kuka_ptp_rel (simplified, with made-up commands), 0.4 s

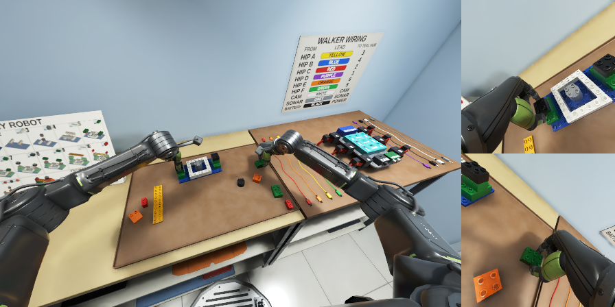R joints 52 42 -54 91 46 -64 28, 584 -218 24, 0 0 -100, 98 21 0, 14, tips 15 27 124, 15 67 125, 7 45 63, -10 43 56, -22 42 51. L joints 69 35 -73 97 37 -86 73, 569 157 69, 0 2 -100, -97 -25 -1, 15, tips 15 -25 124, 16 -65 125, 7 -45 62, -10 -42 56, -22 -42 51. Torso joints 393. Base. Camera 106 -10 547, 72 -9 -69, -12 -99 0

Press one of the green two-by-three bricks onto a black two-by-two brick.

R: PTP_REL {A1 0.71, A2 -0.36, A3 0.10, A4 0.47, A5 0.04, A6 -1.15, A7 0.41}
R: GRIP(0.0)
L: PTP_REL {A1 0.19, A2 -0.04, A3 -0.07, A4 -0.06, A5 0.13, A6 -0.01, A7 0.01}
L: GRIP(0.1)
L: SET_thumb({thumb_x -0.8, thumb_y 10.2, thumb_z 3.6})
L: SET_index({index_x -0.5, index_y -9.7, index_z 3.9})
L: SET_ring({ring_x -0.3, ring_y -1.2, ring_z -0.5})
